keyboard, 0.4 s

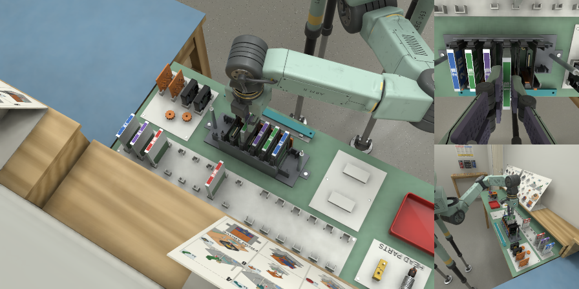R -11 986 478, 0 100 0, -86 0 52, 9. Base. Camera 1146, -8 92 39, 100 9 0

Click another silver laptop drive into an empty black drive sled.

> f38 x9
